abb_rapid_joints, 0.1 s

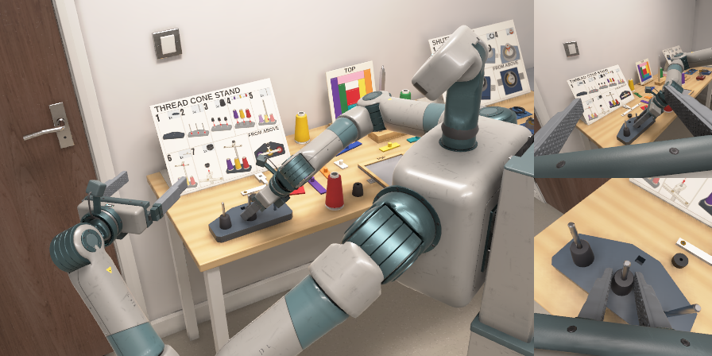R joints 76 26 -96 114 -149 82 90, 669 -52 44, 67 5 -74, 7 -100 0, 34. L joints 32 46 18 106 -63 83 -30, 557 340 395, 36 -93 -9, -93 -37 3, 128. Torso joints 630. Base. Camera -315 947 1019, 57 -63 -52, -76 -64 -6
T_ROB_R: MoveAbsJ [75.6,26.2,-96.0,113.6,-149.2,82.0,90.1], vmax, fine, tool0;
T_ROB_R: g_MoveTo 33.6;
T_ROB_L: MoveAbsJ [32.5,45.6,17.6,106.2,-62.7,83.2,-29.9], vmax, fine, tool0;
T_ROB_L: g_MoveTo 128.0;
Set_torso [629.9];
Set_base [0.0,0.0,0.0];

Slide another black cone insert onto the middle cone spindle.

T_ROB_R: MoveAbsJ [75.5,26.3,-96.0,113.4,-149.2,81.7,90.0], vmax, fine, tool0;
T_ROB_R: g_MoveTo 23.6;
T_ROB_L: MoveAbsJ [32.5,45.5,17.5,106.1,-62.7,83.2,-29.9], vmax, fine, tool0;
